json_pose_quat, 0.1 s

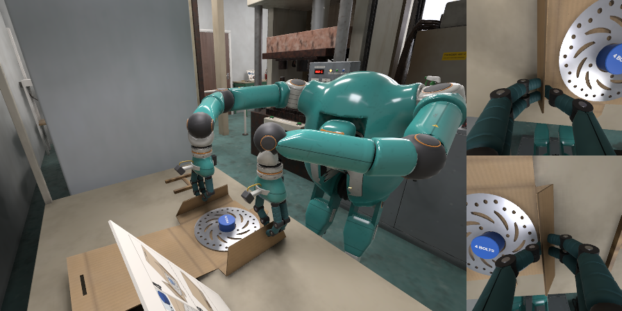R 573 -212 59, 0 -6 -100, -12 -99 6, 0, tips 0 -3 143, 12 12 145, -12 12 145. L 542 21 56, 1 3 -100, -13 -99 -3, 0, tips 0 3 143, 12 -11 145, -12 -11 145. Base. Camera 932 314 447, -63 -68 -37, -72 69 -3
{"right": {"position": [0.573, -0.212, 0.059], "rotation": [0.029, 0.998, -0.061, 0.003], "gripper": 0.000, "thumb": [0.000, -0.003, 0.143], "index": [0.012, 0.012, 0.145], "middle": [-0.012, 0.012, 0.145]}, "left": {"position": [0.542, 0.021, 0.056], "rotation": [0.014, -0.998, 0.067, -0.005], "gripper": 0.000, "thumb": [0.000, 0.003, 0.143], "index": [0.012, -0.011, 0.145], "middle": [-0.012, -0.011, 0.145]}, "base": [0.000, 0.000, 0.000]}

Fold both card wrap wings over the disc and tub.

{"right": {"position": [0.574, -0.208, 0.056], "rotation": [0.023, 0.998, -0.060, 0.003], "thumb": [0.000, 0.016, 0.131], "index": [0.012, -0.003, 0.138], "middle": [-0.012, -0.004, 0.138]}, "left": {"position": [0.541, 0.019, 0.053], "rotation": [0.009, -0.998, 0.067, -0.005], "thumb": [0.000, -0.016, 0.131], "index": [0.012, 0.005, 0.138], "middle": [-0.012, 0.006, 0.137]}}
